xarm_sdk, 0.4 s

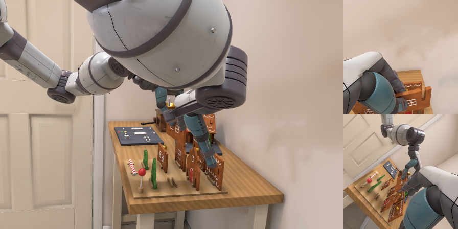R 635 -261 260, 33 34 -88, -12 94 32, 119, tips 21 -14 152, 30 130 154, 6 130 155. L 679 53 228, 20 -39 -90, -97 -23 -11, 3, tips 21 -44 153, 29 -67 155, 6 -69 154. Base. Camera 371 -930 480, 28 93 -22, 96 -27 6
right.set_servo_cartesian([635.1, -260.9, 259.5, 160.0, 20.4, 179.8])
right.set_gripper_position(850)
right.move_thumb(21.3, -13.6, 151.9)
right.move_index(29.9, 129.6, 153.6)
right.move_middle(5.8, 130.3, 154.5)
left.set_servo_cartesian([679.3, 52.7, 228.4, -173.0, -25.1, -79.7])
left.set_gripper_position(25)
left.move_thumb(21.0, -44.2, 153.1)
left.move_index(29.3, -67.1, 154.8)
left.move_middle(5.8, -69.1, 154.2)
base.move(0.0, 0.0, 0.0)

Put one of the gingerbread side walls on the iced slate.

right.set_servo_cartesian([634.7, -260.6, 259.7, 160.0, 20.4, 179.8])
right.move_thumb(21.2, -13.5, 151.9)
right.move_index(30.0, 129.5, 153.6)
right.move_middle(5.7, 130.2, 154.5)
left.set_servo_cartesian([678.3, 119.9, 241.5, -173.1, -24.8, -67.7])
left.set_gripper_position(0)
left.move_thumb(22.3, -54.2, 150.1)
left.move_index(29.0, -59.8, 152.2)
left.move_middle(5.9, -67.9, 153.5)
base.move(0.0, 0.1, 0.0)
